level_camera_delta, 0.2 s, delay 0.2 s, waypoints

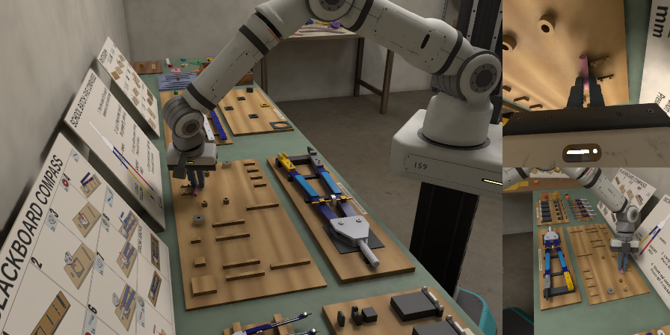R -140 494 929, 3 91 42, -100 0 6, 9. Base. Camera 511, -1 44 90, 100 1 0

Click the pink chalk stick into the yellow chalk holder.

R500473493500499500491 B500500500
